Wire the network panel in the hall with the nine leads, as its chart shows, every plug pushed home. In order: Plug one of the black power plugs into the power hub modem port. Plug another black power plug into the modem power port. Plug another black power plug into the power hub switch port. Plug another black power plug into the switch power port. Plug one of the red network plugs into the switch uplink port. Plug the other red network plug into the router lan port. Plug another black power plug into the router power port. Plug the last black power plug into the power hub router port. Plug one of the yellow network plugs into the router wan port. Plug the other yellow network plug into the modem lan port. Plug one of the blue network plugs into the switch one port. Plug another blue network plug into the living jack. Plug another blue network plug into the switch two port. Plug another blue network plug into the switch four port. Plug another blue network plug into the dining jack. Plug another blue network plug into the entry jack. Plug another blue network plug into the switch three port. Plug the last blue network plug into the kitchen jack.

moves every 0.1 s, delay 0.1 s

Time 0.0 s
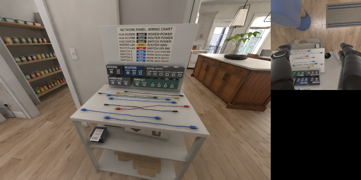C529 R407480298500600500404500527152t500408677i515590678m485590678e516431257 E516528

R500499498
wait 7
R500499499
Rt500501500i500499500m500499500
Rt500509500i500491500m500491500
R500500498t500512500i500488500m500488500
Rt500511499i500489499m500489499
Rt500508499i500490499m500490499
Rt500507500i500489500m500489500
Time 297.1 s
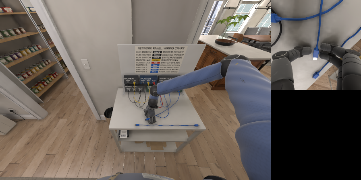C542 R530703369494600497545500411022t500477659i515521659m485522660e624557357 E500542

hold
Rt500506500i500496501m500494500
hold
Ri500496501
Rt500503500i500495500m500494499
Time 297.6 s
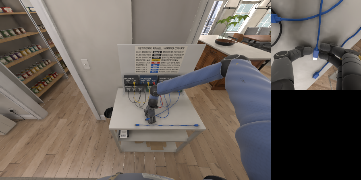C542 R530703369494600497545500411013t500482659i515518660m485517661e624557357 E500542

Rt500498500i500495500m500499499
Ri500495500
R499500499i500495500
Ri500495501
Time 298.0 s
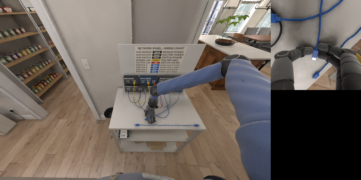C542 R530703369494600497545500411012t500480659i515513660m485516660e624557357 E500542

hold
Ri500495500
Rt500503499i500499499m500499499
Rt500506498i500498499m500497499
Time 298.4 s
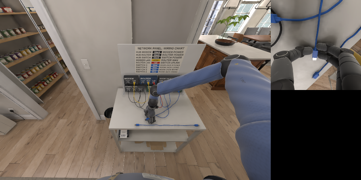C542 R530703369494600497545500411011t500480659i515510660m485516660e624557357 E500542

Rt500508497i500497498m500495498
Rt500507497i500496498
Rm500495498
hold
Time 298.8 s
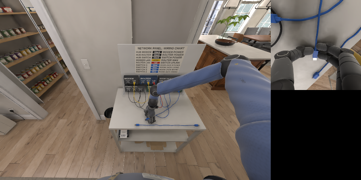C542 R530703369494600497545500411008t500482658i515510660m485516660e624557357 E500542

hold
R499495499t500509495i500493496m500492496
R499491499t500513493i500490495m500489495
R499483501500501500500
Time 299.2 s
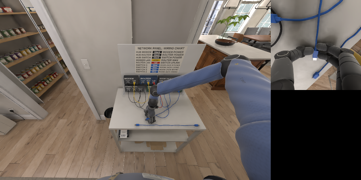C542 R530702369494600497545500411008t500483658i515510660m485516660e624556357 E500542

R500475503500503500500m500489495
R502470507499509500500t500513493i500489495
R504469511499515500500
R506471514499518500500i500489494e509485493
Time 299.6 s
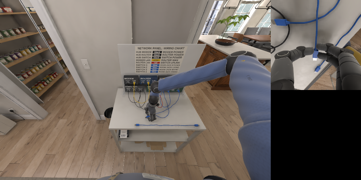C542 R531691371493600497536500407007t500483658i515510660m485515660e628550354 E500542

R507472517499519499500e508484494
R508474518499518499500e510489493
R510474519500519500500e512489491
R513477518500519500500
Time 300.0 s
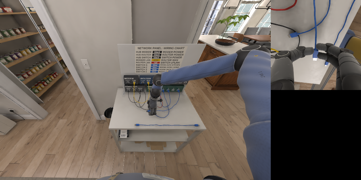C542 R534681378493600498512499401007t500483658i515509660m485515660e631545352 E500542

R515478518499518500500
R517479519499518500500
R518480518500518500500
R518482517500518500500
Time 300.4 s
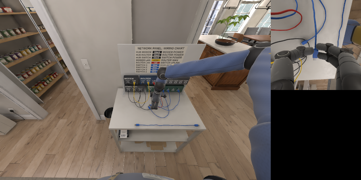C542 R542671387491600499481497402007t500483658i515510660m485515660e639540346 E500542

R519482517500518500500
R521482518500519500500e512492489
R520482517499518500500e511493490
R521482517499518499500e511498491
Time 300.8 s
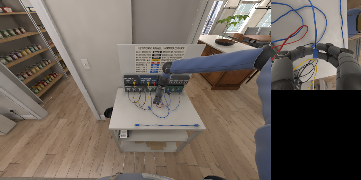C542 R550664394491600501457497410007t500483658i515510660m485515660e643538342 E500542

R521483517500519499500e512497490
R521484518500519500500e510497491
R521485517500518500500e510498491
R522485517500518500500e507499493
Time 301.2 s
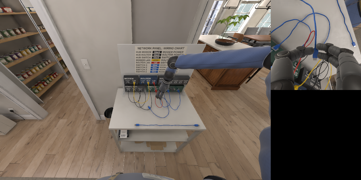C542 R561657403491600503431496427007t500483658i515510660m485515660e649535337 E500542

R521485518500518500500e506499494
R521486520500518500500e505499495
R521488521501518500500
R520490522501518500500
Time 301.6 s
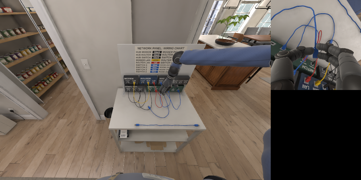C542 R569652411491599504416495446007t500483658i515510660m485515660e651534335 E500542

R519493523500519500500
R516499525500519499500
R512505526501518499500
R508508527501518500500
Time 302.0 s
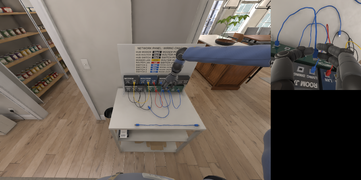C542 R578650422492599507404494472007t500483658i515510660m485515660e651535335 E500542

R506509527501517500500e488508512
R503508525501513500500
R501506519501508500500
R500503509
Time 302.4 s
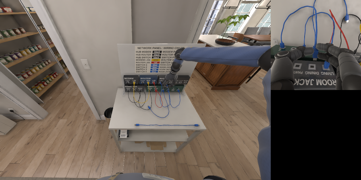C542 R581654435493599508400494497007t500483658i515510660m485515660e645539341 E500542

R499500502
hold
hold
hold
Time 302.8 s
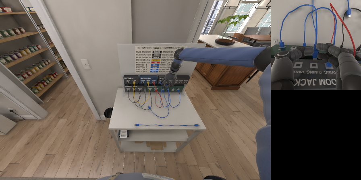C542 R582655436494599509400494498007t500483658i515510660m485515660e645539341 E500542

hold
hold
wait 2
R500497504
R500496510499500500500
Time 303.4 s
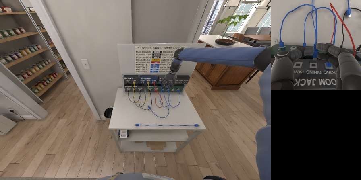C542 R582655436494599509400494498007t500483658i515510660m485515660e644539341 E500542

R500497511
R500498510
R499499510
R498500509
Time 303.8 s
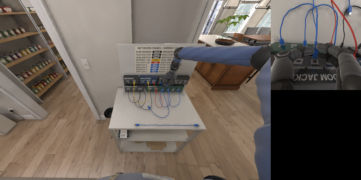C542 R582654442493599509400493498007t500483658i515510660m485515660e641540344 E500542

hold
hold
R499500501
hold
hold
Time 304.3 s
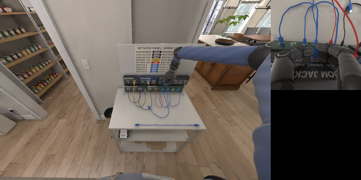C542 R582654443493599509400493498007t500483658i515509660m485515660e640540345 E500542

hold
R498500503
R498500504
R499500505
R499500506
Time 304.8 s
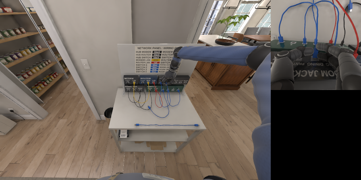C542 R582654444493599509400493498007t500483658i515509660m485515660e640540346 E500542

R499500507
R499500508
R499501508
R499501508
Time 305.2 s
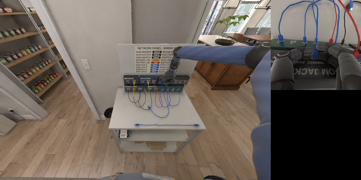C542 R582654446493599508400493498007t500483658i515509660m485515660e639540347 E500542

R499501508
hold
hold
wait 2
R499501502
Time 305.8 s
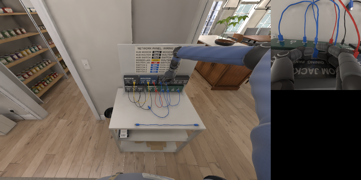C542 R582654447493599509400493498007t500483658i515510659m485515660e638541348 E500542

R499501497m500489495
R499501496t500509495i500494497m500492497
Rt500502498i500503499m500499499
Rt500497500i500509500m500504500
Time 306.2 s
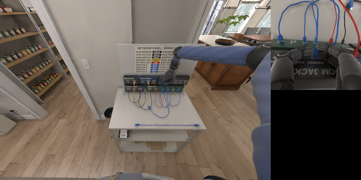C542 R582654445493599509400493498007t500483658i515509660m485515660e640540346 E500542

Rt500497500i500510500m500505500
Rt500497500i500508501
Rt500498501i500503501m500505502
Rm500505502
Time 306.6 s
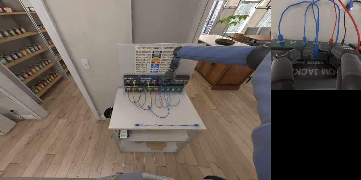C542 R582654445493599509400493498016t500479658i515519660m485517659e640540345 E500542

R499499497t500500501m500505502e496499503
R499494494t500501500m500506502e498495501
R499489490t500498500i500502500m500507502
R501487482500501499500m500504501
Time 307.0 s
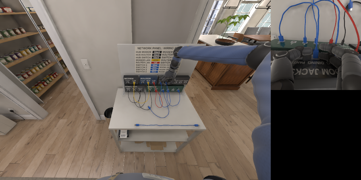C542 R582654444493599508400493498019t500479659i515519660m485520660e640539345 E500542

R505490473500504499500m500500499
R512497465500509499500m500498499
R518503462500515499500
R521508462499518499500e527508476
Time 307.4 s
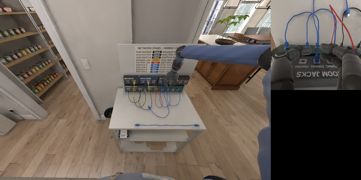C542 R585650434495599510400495505023t500477659i515521660m485523660e648537338 E500542

R523512462499518499500e524507477
R523513463499518499500
R523512464499518499500
R523512464499517499500
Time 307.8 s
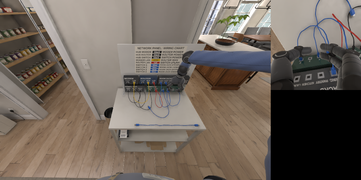C542 R596656416499599510406496535023t500476659i515521660m485522660e662541324 E500542

R524513463499518499500
R524512464499518500500
R523512464499518500500e520508473
R523513464499517499500
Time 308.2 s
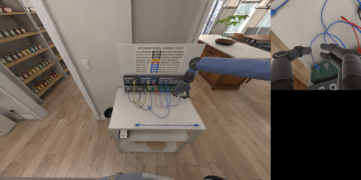C542 R607662401502600509419497559023t500476659i515521660m485522660e672546312 E500542

R523512465499517499500
R524512464499518499500
R524512464499518499500
R524512464500518499500
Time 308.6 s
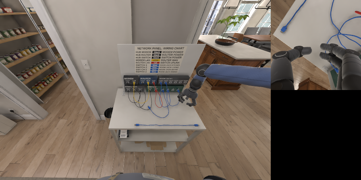C542 R618669386506600507438498578023t500476659i515521660m485522660e679550300 E500542

R523512464499518499500e515507470
R524512464499518499500e514505470
R524512464499518500500e513507469
R523512465499517500500
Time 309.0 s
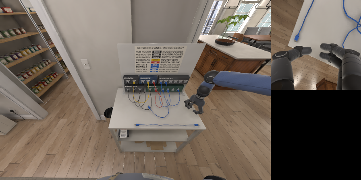C542 R629674371508600504462499592023t500476659i515521660m485522660e686552286 E500542

R523514465499517499500
R522515466499517499500
R520515470499516500500
R514516478500511500500
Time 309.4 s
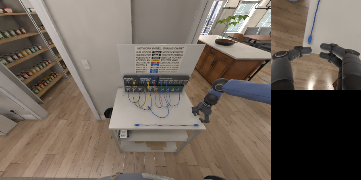C542 R638681358509600501483500599023t500476659i515521660m485522660e689556276 E500542

R507514487500506500500
R503509493
hold
hold
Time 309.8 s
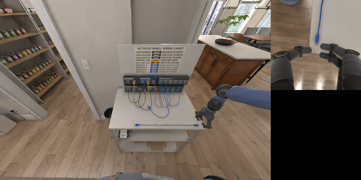C542 R643687352508600500495501600023t500476659i515521660m485522660e690558271 E500542

hold
R494504499
R489510499
R486516500
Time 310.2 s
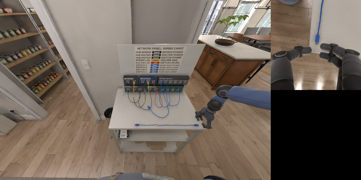C542 R641689352508600500495500600023t500476659i515521660m485522660e690558273 E500542

R486518500e496502515
R488518500501500501500
R492515499
R496513498
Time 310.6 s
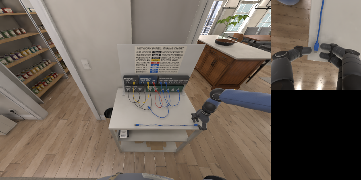C542 R636697352508600500495500600023t500476659i515521660m485522660e688560278 E500542

R498511499
R499509499
R499507499
R499504499
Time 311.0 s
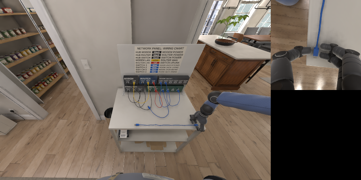C542 R636702352508600500495500600023t500476659i515521660m485522660e688561280 E500542

hold
Ri500501501
hold
Rt500505500i500497501m500496500
